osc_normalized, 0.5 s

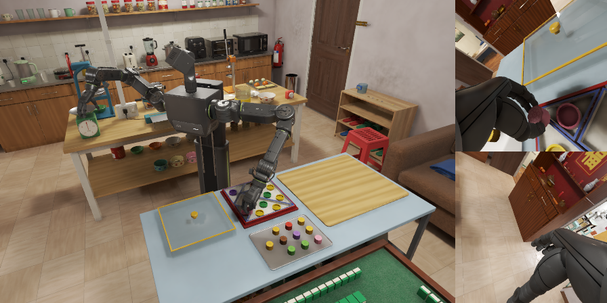R 359 -440 400, 0 0 -100, 100 0 0, 81, tips 13 -10 103, 18 89 104, 3 90 105, -11 90 102, -24 88 86. L 374 471 71, 0 1 -100, -95 31 0, 24, tips 13 -20 104, 20 -57 105, 6 -56 105, -8 -34 50, -18 -34 46. Base. Camera 1255 842 934, -76 -40 -50, -45 89 -4

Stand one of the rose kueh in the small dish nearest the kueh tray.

[-0.002, -0.002, 0.000, 0.000, 0.000, 0.000, -1.00, 0.000, 0.000, 0.000, 0.000, 0.000, 0.000, 0.000, 0.000, 0.000, 0.000, 0.000, 0.000, 0.000, 0.000, 0.000, -0.059, -0.081, -0.071, 0.000, 0.000, 0.000, 0.78, 0.000, 0.000, 0.000, 0.000, 0.000, 0.000, 0.000, 0.000, 0.000, 0.000, 0.000, 0.000, 0.000, 0.000, 0.000, 0.000, 0.000, 0.000]
